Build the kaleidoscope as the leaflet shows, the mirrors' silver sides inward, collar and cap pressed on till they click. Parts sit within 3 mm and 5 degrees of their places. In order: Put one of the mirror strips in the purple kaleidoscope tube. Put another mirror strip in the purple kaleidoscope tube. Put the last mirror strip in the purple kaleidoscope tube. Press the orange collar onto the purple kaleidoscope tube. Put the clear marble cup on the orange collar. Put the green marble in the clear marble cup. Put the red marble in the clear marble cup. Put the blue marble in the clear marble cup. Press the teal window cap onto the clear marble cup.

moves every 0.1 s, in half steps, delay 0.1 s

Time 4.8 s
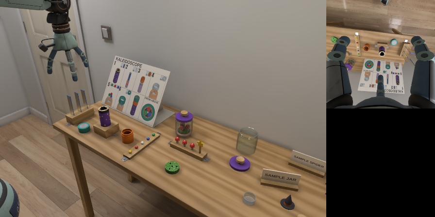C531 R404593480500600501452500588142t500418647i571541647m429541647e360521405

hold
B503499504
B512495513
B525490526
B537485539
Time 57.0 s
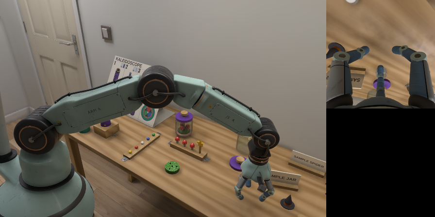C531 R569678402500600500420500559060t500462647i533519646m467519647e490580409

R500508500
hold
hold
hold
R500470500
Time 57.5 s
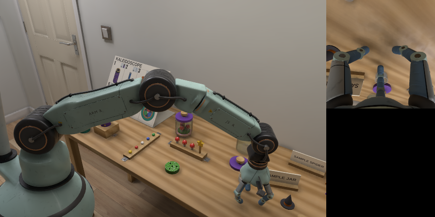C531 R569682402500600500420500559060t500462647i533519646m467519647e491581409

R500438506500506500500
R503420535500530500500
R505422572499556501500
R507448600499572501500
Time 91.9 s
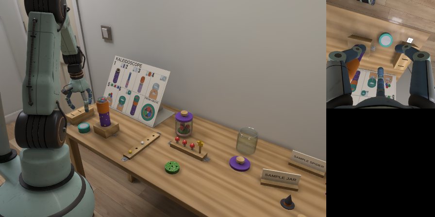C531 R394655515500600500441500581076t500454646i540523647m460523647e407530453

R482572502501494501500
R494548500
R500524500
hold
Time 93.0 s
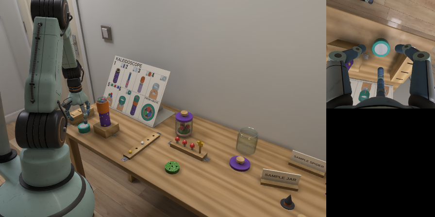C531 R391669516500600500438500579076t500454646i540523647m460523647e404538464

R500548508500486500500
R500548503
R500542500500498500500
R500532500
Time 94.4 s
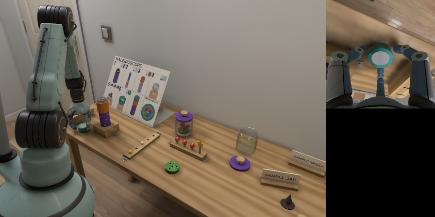C531 R391683517500600500431500573067t500459646i536521647m464521647e403546474

Rt500505500i495498500m505498500
Rt500505500i495498500m505497500
Rt500505500i495498500m505497500
Rt500500501i500499500m502499500
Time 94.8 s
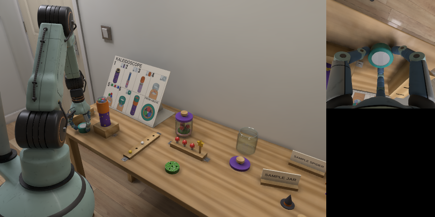C531 R391683517500600500431500573056t500464647i532519647m469518647e403546474

Rt500513496i483489494m518490493
Rt500527489i466480482m534480482
Rt500538480i456475469m543475469
R500486500i457476470m542475470
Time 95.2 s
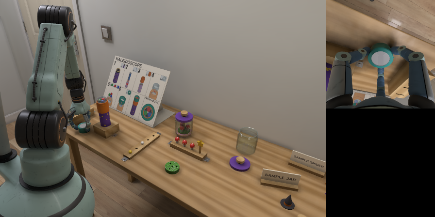C531 R391683517500600500431500573052t500466646i530517646m471517646e403546474

R500460500t500536482
R500428500500502500500t500535482i458475471
R500400500500504500500
R501384499500508500500
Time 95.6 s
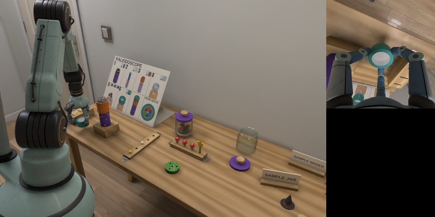C531 R391672517500600500432500573051t500467646i529518646m472518646e403541469

R504374498500510500500
R517378499499510499500
R538386497499510499500
R563398492500510500500
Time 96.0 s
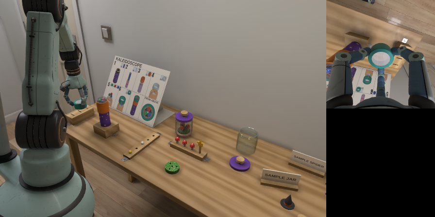C531 R394645516500600500437500578051t500467646i530518646m472518646e406529452

R589416488500512500500
R603442485499510499500
R603470485497508500500
R579500490499506499500
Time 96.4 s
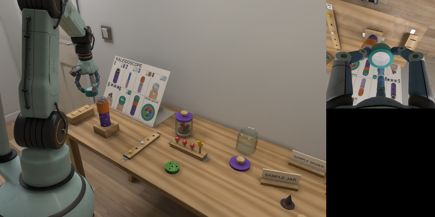C531 R412629513500600501443499582051t500467646i530518646m472518646e411524439

R542526495
R514534499m541473471
R501520501
R500506500500500500500
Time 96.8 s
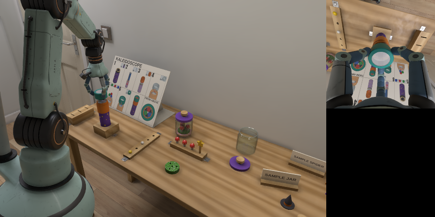C531 R421633512500600500445500583051t500467646i529518646m472518646e414524439

hold
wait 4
R500502500
R500506503
R500514503
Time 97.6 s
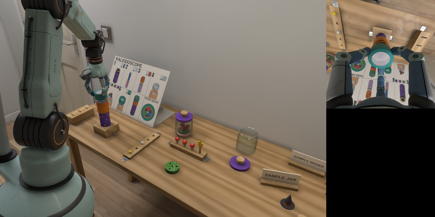C531 R421634512500600500445500583051t500467646i529518646m471517646e414525440

R500520500
R499518499
R500512500
R500510500
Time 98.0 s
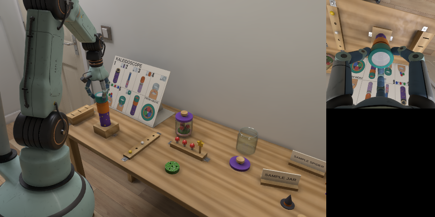C531 R421637512500600500445500583051t500467646i529518646m471517646e414525442

R500510500
R500510500
R500510500
hold
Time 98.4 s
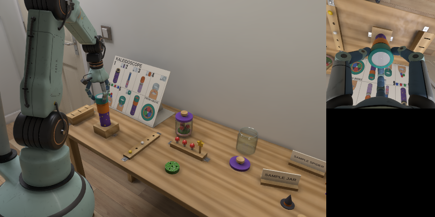C531 R421639513500600500445500583051t500467646i529518646m471517646e414526443

R500502500
hold
hold
R500508500
R500518500
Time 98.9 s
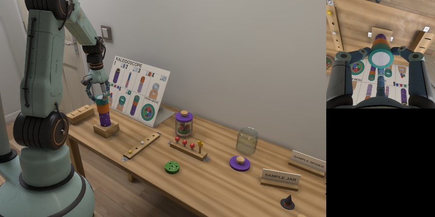C531 R421640513500600500445500583051t500467646i529518646m471517646e414526443

R500520500
R500526500500500500500
R500534500m542475471
R500538500
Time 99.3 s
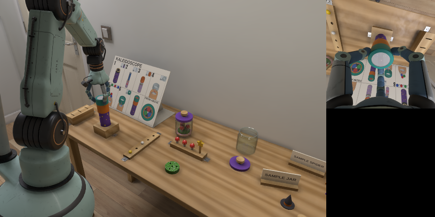C531 R421642513500600501445499583051t500467645i529518645m471517646e414526444

R500538500
hold
Ri459476474
R500536497
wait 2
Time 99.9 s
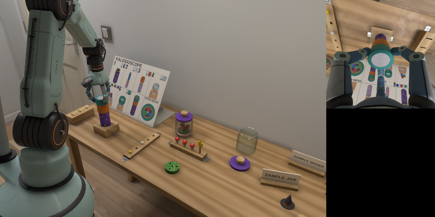C531 R421642513500600501445499583051t500467645i529518644m472517645e414527445

R500524500
R500512500
R500508500
R500504500
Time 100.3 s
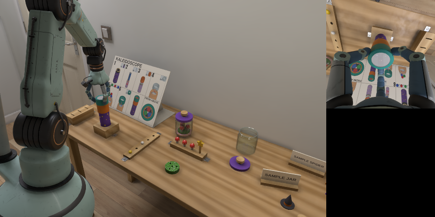C531 R421642513500600501445499583051t500467645i529518645m472517645e414527444

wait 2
Rt500527489i467480482m533480482
Rt500510497i487493496m513492496
Rt500499500i501500500m499500500
Rt500497500i502501500m498501500
Rt500495500i503502500m496502500
Rt500493501i505503501m493504501
